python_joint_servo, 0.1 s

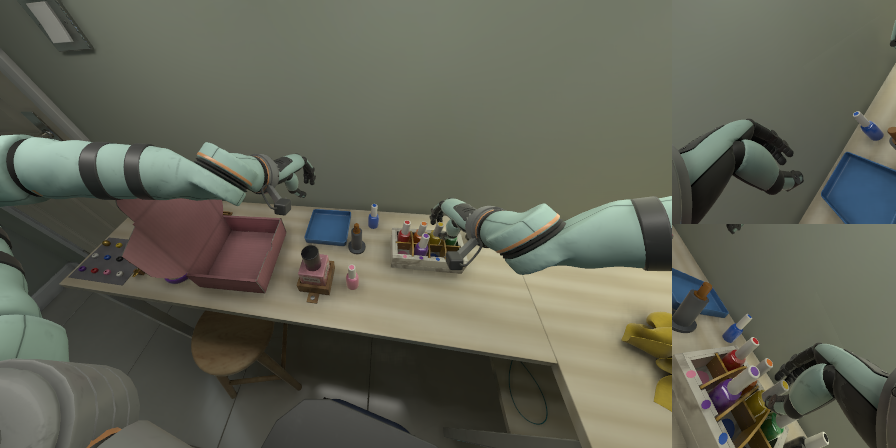R joints 120 55 -115 119 38 -49 117, 553 -51 87, 26 12 -96, 84 46 29, 21, tips 13 23 105, 18 56 106, 3 56 105. L joints 103 95 -91 135 54 -58 98, 531 240 160, 34 -6 -94, -93 14 -34, 20, tips 13 -23 105, 18 -56 106, 3 -55 105. Torso joints 162. Base. Head 19 36. Camera 197 30 471, 60 27 -75, 32 -94 -8
right.servo_j([2.095, 0.965, -2.014, 2.083, 0.656, -0.851, 2.045])
right.gripper.move(0.021)
right.move_thumb(0.013, 0.023, 0.105)
right.move_index(0.018, 0.056, 0.106)
right.move_middle(0.003, 0.056, 0.105)
left.servo_j([1.806, 1.651, -1.593, 2.353, 0.936, -1.011, 1.707])
left.gripper.move(0.020)
left.move_thumb(0.013, -0.023, 0.105)
left.move_index(0.018, -0.056, 0.106)
left.move_middle(0.003, -0.055, 0.105)
torso.move(0.162)
base.move(0.000, 0.000, 0.000)
head.move(0.340, 0.630)

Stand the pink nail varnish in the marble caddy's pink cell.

right.servo_j([2.134, 0.979, -2.016, 2.093, 0.698, -0.839, 2.020])
right.move_thumb(0.013, 0.024, 0.105)
left.servo_j([1.806, 1.652, -1.593, 2.354, 0.936, -1.012, 1.708])
left.move_thumb(0.013, -0.022, 0.104)
left.move_middle(0.003, -0.056, 0.105)
head.move(0.338, 0.628)
